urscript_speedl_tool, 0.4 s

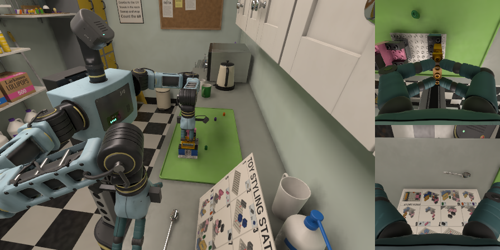R -105 414 222, 0 100 0, 12 0 99, 112, tips 19 -95 113, 19 94 113, -19 94 113, -19 -94 113. L 2 526 673, 0 100 1, -9 1 -100, 5, tips 19 11 109, 19 -11 109, -19 -11 109, -19 11 109. Base. Camera 636, 0 55 83, 100 0 0

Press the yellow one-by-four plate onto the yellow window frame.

speedl(in_tool([0.000, 0.001, -0.001, 0.00, 0.00, 0.00]), a=5) # right
rq_move(0) # right
set_thumb([0.000, 0.000, 0.000]) # right
set_index([0.000, 0.000, 0.000]) # right
set_middle([0.000, 0.000, 0.000]) # right
set_ring([0.000, 0.000, 0.000]) # right
speedl(in_tool([0.001, -0.001, 0.002, -0.01, 0.00, 0.00]), a=5) # left
rq_move(255) # left
set_thumb([0.000, 0.000, 0.000]) # left
set_index([0.000, 0.000, 0.000]) # left
set_middle([0.000, 0.000, 0.000]) # left
set_ring([0.000, 0.000, 0.000]) # left
set_base([0.000, 0.000, 0.000])
